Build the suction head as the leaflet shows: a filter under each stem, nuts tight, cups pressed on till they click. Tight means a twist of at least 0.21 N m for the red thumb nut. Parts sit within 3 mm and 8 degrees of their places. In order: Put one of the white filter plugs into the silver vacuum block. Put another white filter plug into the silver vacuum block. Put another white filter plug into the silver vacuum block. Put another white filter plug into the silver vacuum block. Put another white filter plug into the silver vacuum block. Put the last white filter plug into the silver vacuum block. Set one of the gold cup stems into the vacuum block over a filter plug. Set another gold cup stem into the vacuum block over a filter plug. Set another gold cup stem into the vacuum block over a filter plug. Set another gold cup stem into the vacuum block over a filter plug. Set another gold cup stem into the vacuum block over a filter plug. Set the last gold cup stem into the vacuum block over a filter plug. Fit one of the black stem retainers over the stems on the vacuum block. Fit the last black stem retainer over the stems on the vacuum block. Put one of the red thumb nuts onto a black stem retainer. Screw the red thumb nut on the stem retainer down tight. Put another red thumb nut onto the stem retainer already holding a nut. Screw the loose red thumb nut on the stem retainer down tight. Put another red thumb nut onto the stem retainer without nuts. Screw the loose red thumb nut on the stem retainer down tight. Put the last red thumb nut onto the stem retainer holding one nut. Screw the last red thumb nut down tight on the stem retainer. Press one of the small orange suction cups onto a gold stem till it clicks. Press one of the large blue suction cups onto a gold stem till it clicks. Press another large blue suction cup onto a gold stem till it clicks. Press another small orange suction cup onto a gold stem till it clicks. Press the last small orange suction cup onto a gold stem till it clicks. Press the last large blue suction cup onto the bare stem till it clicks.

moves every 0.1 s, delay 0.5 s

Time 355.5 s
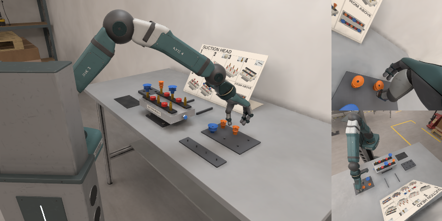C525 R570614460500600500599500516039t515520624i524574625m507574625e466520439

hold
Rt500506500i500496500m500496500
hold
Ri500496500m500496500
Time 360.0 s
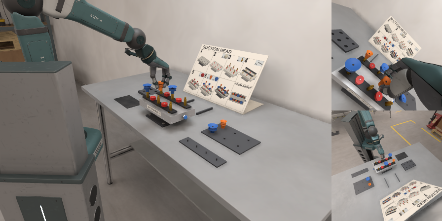C525 R492587494501600500580500560015t516533624i524563625m506563625e405500425

hold
R500501499
R500502499
R500503499
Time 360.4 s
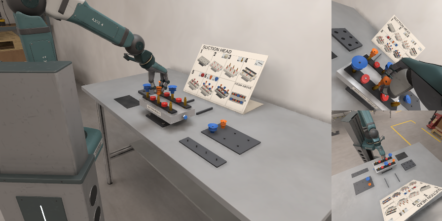C525 R491590494500600500580500560015t516533624i524563625m506563625e407499426

R500504500
R500504500
R500503500
R500502500
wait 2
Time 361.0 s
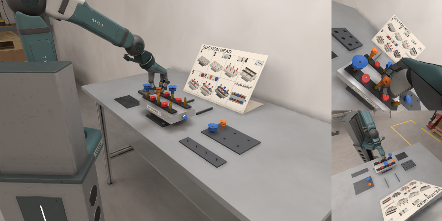C525 R491591494500600500580500560015t516533624i524563625m506563625e407499426

hold
R500502500
R500504500
R500505500
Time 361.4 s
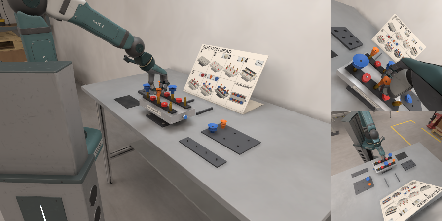C525 R491592494500600500580500560015t516533624i524563625m506563625e407499427

R500505500
R500504500
hold
R500501500
R500500500
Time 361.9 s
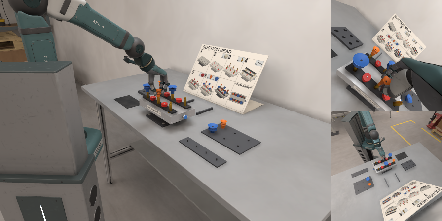C525 R491593494500600500580500560015t516533624i524563625m506563625e408499427

R500499500
hold
R500499500
hold
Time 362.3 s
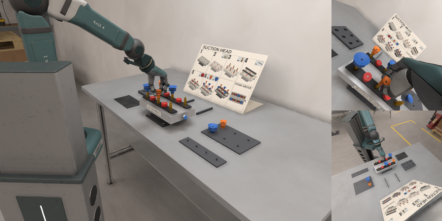C525 R491593494500600500580500560015t516533624i524562625m506562624e408499427

hold
Rt500508498i499495499m500496499
Rt500501500i500499500m500499500
Rt500498500i500502500m500502500
Rt500496500i500504500m500504500
Rt500490500i500511500m500510500
Rt500489500i500511500m500510500
Rt500493500i500506500m500506500
hold
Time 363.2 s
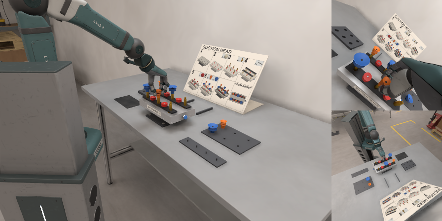C525 R491593494500600500580500560018t516531624i524564625m506564625e408499427

hold
hold
hold
hold
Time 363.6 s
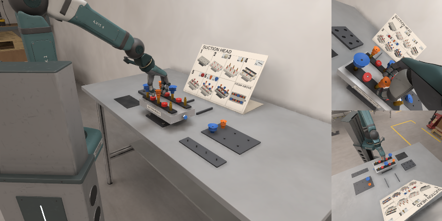C525 R491593494500600500580500560039t515520624i524575625m506574625e408499427

R500491500
R500482500
R500477500
R503477499500501500500
R516480495500504500500
R531485491500507500500
R544496487500509500500
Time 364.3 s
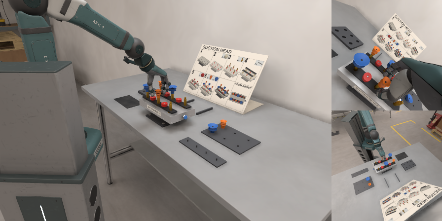C525 R491591494500600500580500560039t515520624i524574625m506574625e406499426

R550506485500510500500
R552512483500510500500
R553515482500509499500
R553517482500508499500
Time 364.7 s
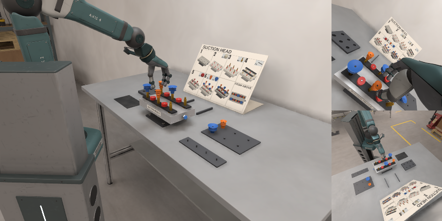C525 R495581493500600500582500557039t515520624i524574625m506574625e406499426

R552518482500508499500
R551519482500508499500
R551520482500507499500
R550522482500506499500
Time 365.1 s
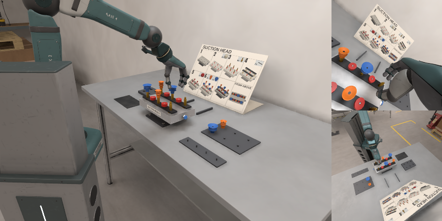C525 R515584487499600500589501545039t515520624i524574625m506574625e420500434

R549525483500506499500
R545529485500505499500
R539533487500504499500
R525532491
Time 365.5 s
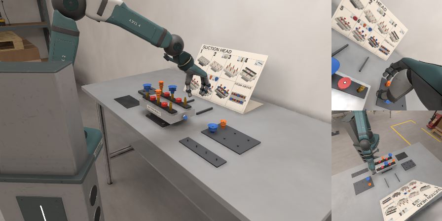C525 R536591481499600500594501535039t515520624i524574625m506574625e438504439

R512527494500501499500
R503515497
hold
R500501500
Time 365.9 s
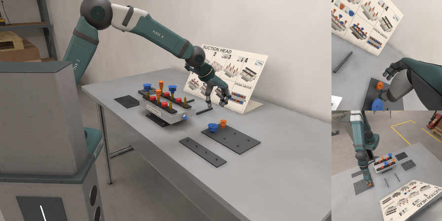C525 R556602475499600500596501527039t515520624i524574625m506574625e455512442

hold
hold
hold
R500509500
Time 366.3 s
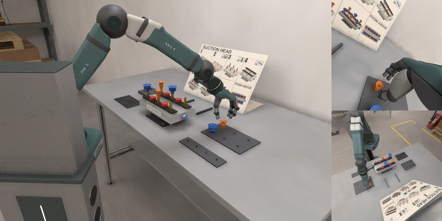C525 R561612473500600500597500526039t515520624i524574625m506574625e460515442

R500519501
R500521501
R500516500
R499510500
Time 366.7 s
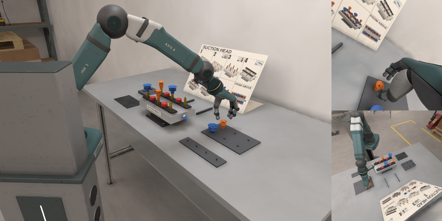C525 R561612473500600500597500526039t515520624i524574625m506574625e460515442

R500504500
R500500500
hold
Rt500505500i500496500m500496500
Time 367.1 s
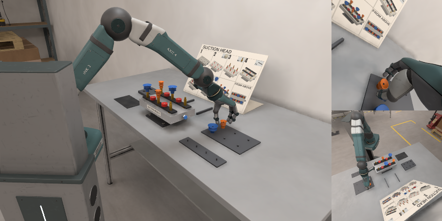C525 R561619473500600500597500526039t515520624i524574625m506574625e463518443

hold
Rt500505500i500496500m500496500
Rt500504500i500496500m500496500
Rt500504500i500496500m500496500
Rt499504500i500496500m500496500
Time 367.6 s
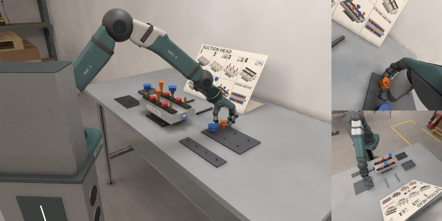C525 R561620473500600500597500526039t515520624i524574625m506574625e463518443

Rt499504500i500496500m500496500
Rt500504500i500496500m500496500
Rt500504500i500496500m500496500
Rt500499500i500496500m500501500
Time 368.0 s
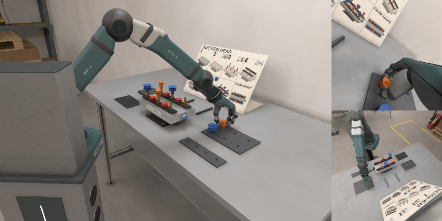C525 R561620473500600500597500526027t516526624i524568625m506568625e463518443

Rt500501500i499500500m500499500
Rt501508498i499498499m500497499
Rt501515496i499496498m500494498
Rt501512497
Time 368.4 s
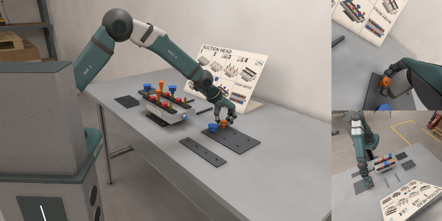C525 R561620473500600500597500526019t515530625i524564625m506564625e463518443

Rt501512496i499494498m500494497
R500498500
R500491500
R498482501
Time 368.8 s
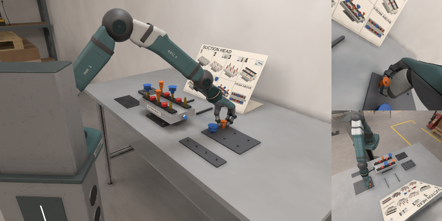C525 R561620473500600500597500526017t515531624i524563625m506563625e463518443

R491473503500499500500
R481468507500498500500
R471465511500496500500
R463465514500495500500t500512496m499494498
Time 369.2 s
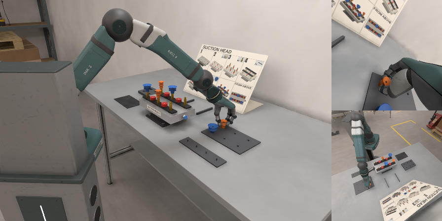C525 R561619473500600500597500526015t515532624i524563625m507563625e463518443

R459466515500495500500t501514496i499493499m499493498
R457467516500494501500t501516495i499492498m499492497
R456468518500494501500
R456471518500493501500t501516495
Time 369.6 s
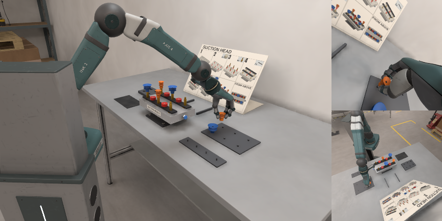C525 R556608475500600500596500528015t515532624i524563625m507563625e453511442

R457479518500493501500m500492497
R461488516500494501500
R475501511500496501500
R489511506
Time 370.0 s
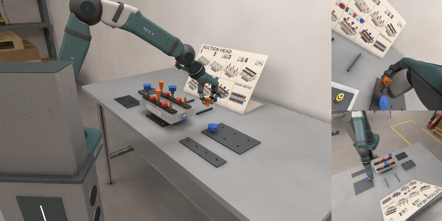C525 R539594481501600500594499535015t515533624i524562625m506563625e435503439

R497511503
R499505502
hold
hold
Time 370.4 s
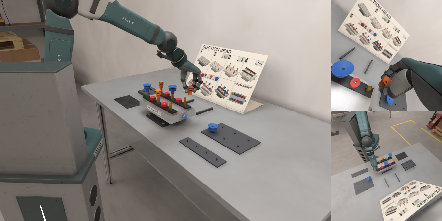C525 R522586487501600500590499544015t515533624i524562625m506562625e424500436

hold
R500501501
R499503501
R499504501
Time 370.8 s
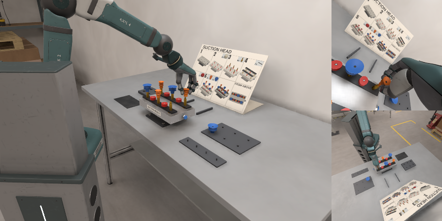C525 R521589488500600500590500544015t515533624i524562625m506562625e424500436

R500504500
R500503500
R500503500
R500502500
hold
